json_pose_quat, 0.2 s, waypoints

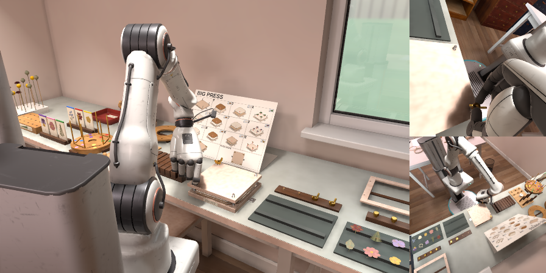R 499 18 64, 9 8 -99, -89 -44 -12, 2, tips 25 50 154, 26 82 157, 9 64 89, -15 61 79, -31 60 72. Base. Camera -449 -326 664, 88 27 -39, 29 -96 -2
{"arm": {"position": [0.499, 0.018, 0.064], "rotation": [0.059, -0.847, 0.528, -0.015], "gripper": 0.002, "thumb": [0.025, 0.050, 0.154], "index": [0.026, 0.082, 0.157], "middle": [0.009, 0.064, 0.089], "ring": [-0.015, 0.061, 0.079], "little": [-0.031, 0.060, 0.072]}, "base": [0.000, 0.000, 0.000]}

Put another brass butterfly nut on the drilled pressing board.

{"arm": {"position": [0.500, 0.017, 0.067], "rotation": [0.058, -0.847, 0.528, -0.014], "gripper": 0.000, "thumb": [0.026, 0.055, 0.152], "index": [0.027, 0.076, 0.154], "little": [-0.030, 0.059, 0.072]}}
